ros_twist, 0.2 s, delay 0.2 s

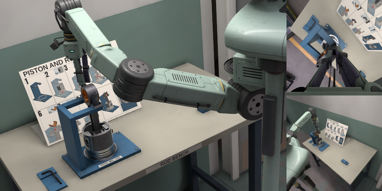R 759 123 1052, 0 0 -100, 37 -93 0, 9. Base. Camera -239 1142 1711, 53 -71 -47, -83 -54 -11

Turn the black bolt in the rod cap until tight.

twist: {linear: {x: 0.002, y: 0.000, z: 0.005}, angular: {x: -0.01, y: -0.02, z: -0.25}}
gripper: {position: 0.020}
cmd_vel: {linear: {x: 0.000, y: 0.000}, angular: {z: 0.00}}
